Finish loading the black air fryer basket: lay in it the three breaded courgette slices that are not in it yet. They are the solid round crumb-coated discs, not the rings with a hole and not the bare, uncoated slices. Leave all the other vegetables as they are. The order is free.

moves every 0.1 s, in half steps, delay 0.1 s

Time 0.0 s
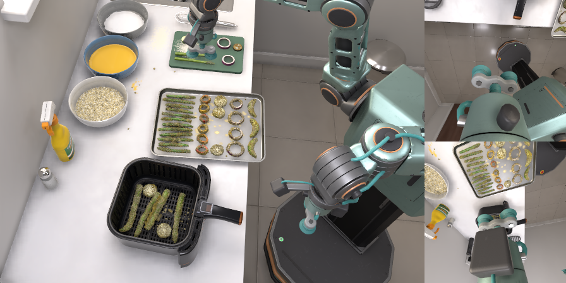C557 R502697442500600498600500493040e577635426 L558690330500600502528498596040e640641340

hold
R508502503501496503500 L500500500
R519504511503490507500
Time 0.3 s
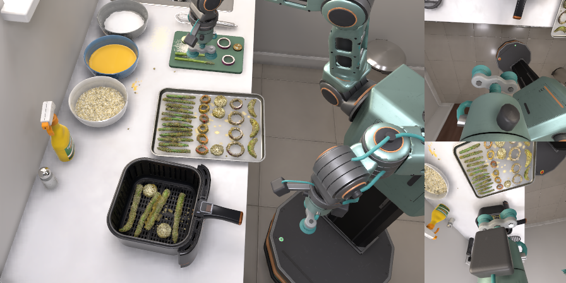C557 R502697443499600498600501494040e577635425 L558690330500600502528498596040e640641340

R527514514504484512500
R528530512505478518500
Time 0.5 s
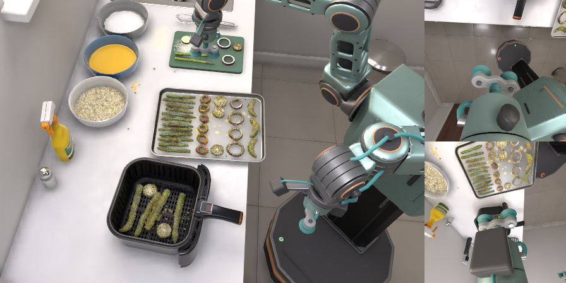C557 R505699444494600499600506500040e580635420 L558690330500600502528498596040e640641340

R523538509505474521500
R516542509507472522500
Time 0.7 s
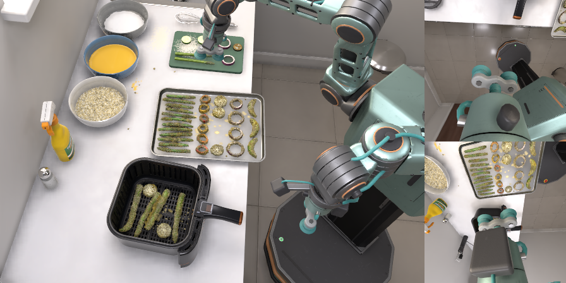C557 R507702445489599499599511507040e581636416 L558690330500600502528498596040e640641340

R511542508510472521500
R513540506511470520500
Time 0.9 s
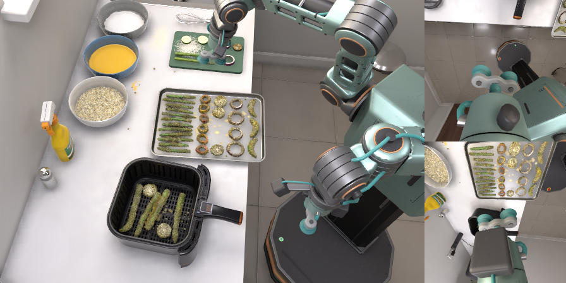C557 R509708446478598501595521521040e583639406 L558690330500600502528498596040e640641340

R511540505511470520500
R509538504512470518500e511506481
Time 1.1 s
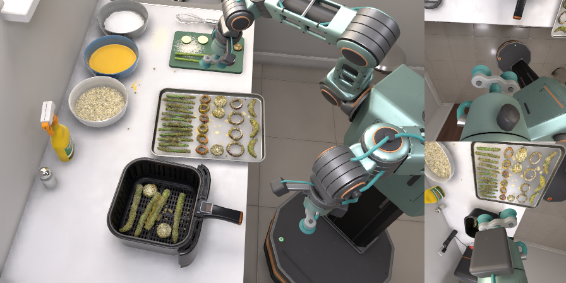C557 R510712447470595502590528533040e584641402 L558690330500600502528498596040e640641340

R509538504513470516500e520494502
R508540506514468512500e518492510
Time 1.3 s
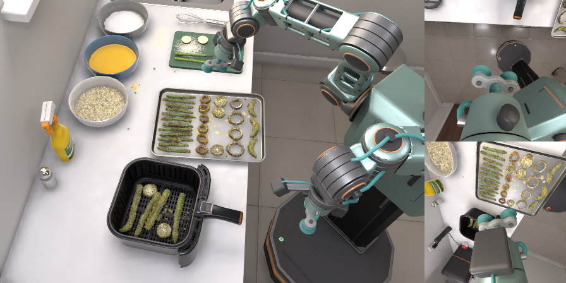C557 R511717447464593502584531545040e586640402 L558690330500600502528498596040e640640340

R508542506514468507500e496504495
R509542504515466503500e479512485
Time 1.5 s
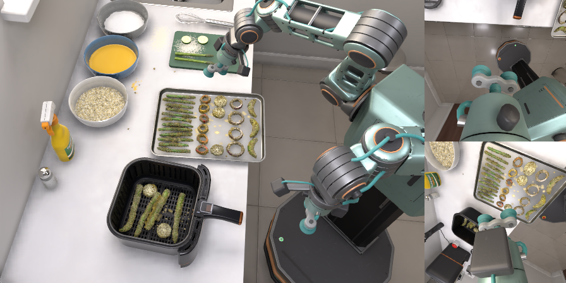C557 R512721448461592502576531557040e586640402 L558690330500600502528498596040e640641340

R506542502516466499500
R506542502515468496500
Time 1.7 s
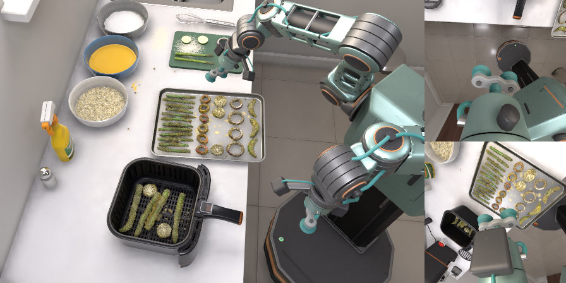C557 R513726448460592503568527568040e583642401 L558690330500600502528498596040e640641340

R507542505515468493500
R508542506515466493500
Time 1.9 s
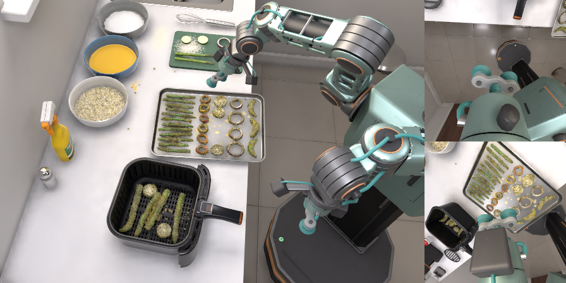C557 R514731449462593503560522577040e580643401 L558690330500600502528498596040e640641340

R507544505513466495500
R506546502513466495500
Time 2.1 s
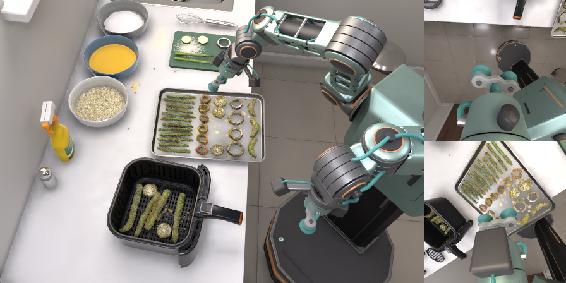C557 R515736449464593503549516586040e576644401 L558690330500600502528498596040e640641340

R506548502513466495500e468506512
R508548503512466494500
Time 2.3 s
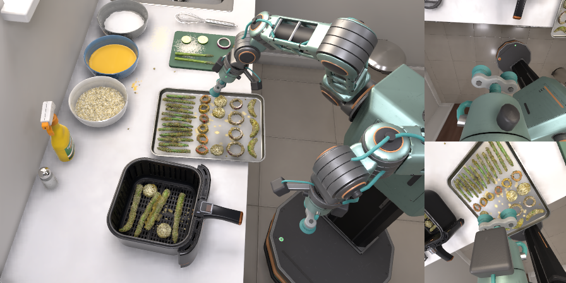C557 R515741450465594503537511592040e572644402 L558690330500600502528498596040e640641340

R509554504512466494500
R507558505512466494500
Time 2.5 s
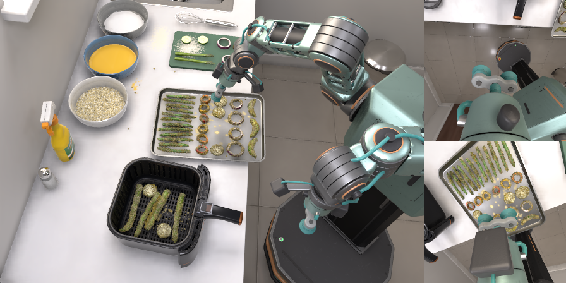C557 R516747450467594503525506597040e567646404 L558690330500600502528498596040e640640340

R505554503511472495500
R506548502508480496500
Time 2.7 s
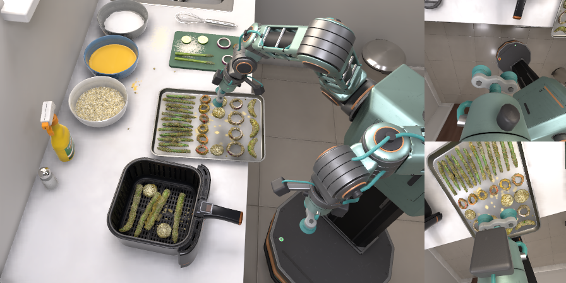C557 R517753451469595503513501599040e562648404 L558690330500600502528498596040e640640340

R506532502504488498500
hold
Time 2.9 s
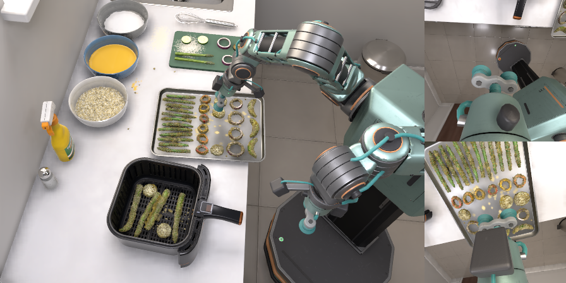C557 R517757451470595503508500600040e559650405 L558690330500600502528498596040e640640340

hold
R500498500500500500500
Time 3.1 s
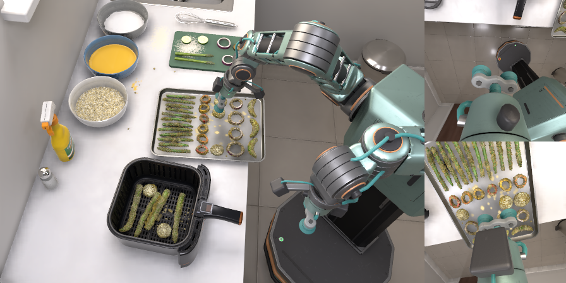C557 R518758451470595503508500600040e558650405 L558690330500600502528498596040e640640340

R500500500501500498460
R500512500498500496500
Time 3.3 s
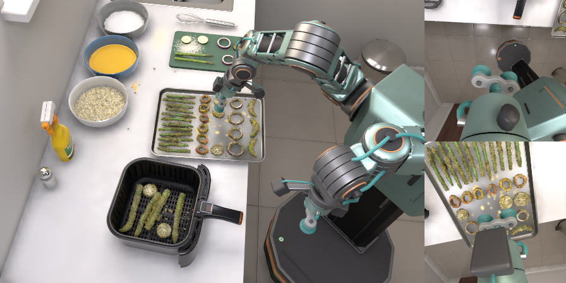C557 R518758451470595503508499600040e558650405 L558690330500600502528498596040e640640340

R499530502495498494500
R499548504491498489500
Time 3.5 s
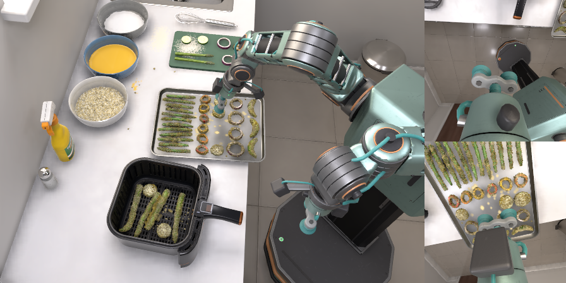C557 R518761451472596501507501600000e555651407 L558690330500600502528498596040e640640340

R501564506485498483500e430536541
R501566503485498483500e431542543
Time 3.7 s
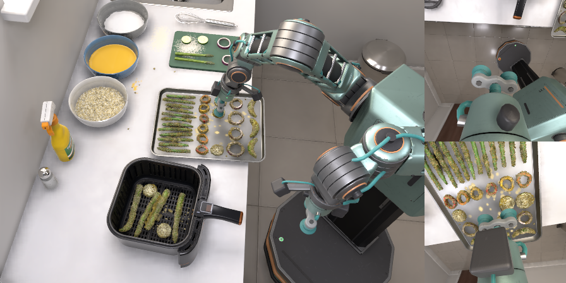C557 R518767451478598496507506600000e547655412 L558690330500600502528498596040e640641340

R499560502490498486500
R500546500494500491500
